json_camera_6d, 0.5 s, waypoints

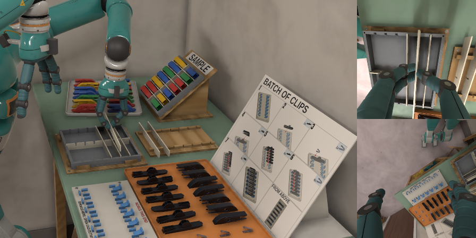R -296 -44 1154, -6 92 40, 22 -38 90, 126, tips 0 -75 146, 12 74 147, -12 74 147. L -206 13 1646, -15 91 40, 93 -1 36, 0, tips 0 7 144, 12 -7 146, -12 -7 146. Base. Camera 1545, 5 -92 -40
{"right": {"position": [-0.296, -0.044, 1.154], "rotation": [-0.975, -0.137, 0.176, 0.216, -0.377, 0.901], "gripper": 0.126, "thumb": [0.000, -0.075, 0.146], "index": [0.012, 0.074, 0.147], "middle": [-0.012, 0.074, 0.147]}, "left": {"position": [-0.206, 0.013, 1.646], "rotation": [-0.328, -0.425, 0.844, 0.933, -0.008, 0.359], "gripper": 0.000, "thumb": [0.000, 0.007, 0.144], "index": [0.012, -0.007, 0.146], "middle": [-0.012, -0.007, 0.146]}, "base": [0.000, 0.000, 0.000]}

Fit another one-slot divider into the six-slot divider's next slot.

{"right": {"position": [-0.296, -0.044, 1.153], "rotation": [-0.975, -0.137, 0.176, 0.216, -0.377, 0.901], "gripper": 0.126, "thumb": [0.000, -0.075, 0.146], "index": [0.012, 0.074, 0.147], "middle": [-0.012, 0.074, 0.147]}, "left": {"position": [-0.258, 0.026, 1.632], "rotation": [-0.327, -0.431, 0.841, 0.933, -0.005, 0.360], "gripper": 0.000, "thumb": [0.000, -0.020, 0.127], "index": [0.012, 0.015, 0.134], "middle": [-0.012, 0.014, 0.134]}, "base": [0.000, 0.000, 0.000]}
